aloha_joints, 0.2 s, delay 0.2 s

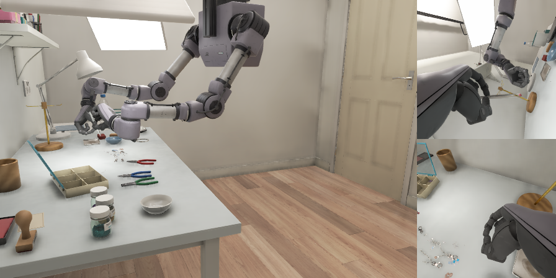R joints 35 6 68 30 -87 13, 597 -216 813, -36 49 -79, 92 4 -40, 0, tips 15 40 108, 21 50 109, 5 44 68, -12 41 60, -27 38 55. L joints 27 -4 68 94 -68 -123, 620 -25 899, 63 -69 -36, 26 62 -74, 0, tips 15 -39 108, 21 -53 109, 5 -44 66, -12 -41 58, -27 -39 53. Torso joints 514. Base. Camera 833 1242 1108, -49 -84 -23, -86 50 0
[0.466, -0.070, 1.194, 1.646, -1.181, -2.155, 0.00, 0.015, -0.039, 0.108, 0.021, -0.053, 0.109, 0.005, -0.044, 0.066, -0.012, -0.041, 0.058, -0.027, -0.039, 0.053, 0.602, 0.102, 1.181, 0.529, -1.517, 0.223, 0.00, 0.015, 0.040, 0.108, 0.021, 0.050, 0.109, 0.005, 0.044, 0.068, -0.012, 0.041, 0.060, -0.027, 0.038, 0.055, 0.514, 0.000, 0.000, 0.000]

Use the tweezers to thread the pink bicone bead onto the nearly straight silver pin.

[0.466, -0.071, 1.194, 1.646, -1.179, -2.157, 0.00, 0.016, -0.042, 0.106, 0.021, -0.050, 0.108, 0.005, -0.044, 0.066, -0.011, -0.041, 0.059, -0.027, -0.039, 0.053, 0.518, 0.246, 1.287, 0.655, -1.523, 0.272, 0.00, 0.015, 0.041, 0.107, 0.021, 0.049, 0.108, 0.005, 0.044, 0.068, -0.012, 0.041, 0.060, -0.027, 0.038, 0.055, 0.515, 0.003, 0.019, 0.069]
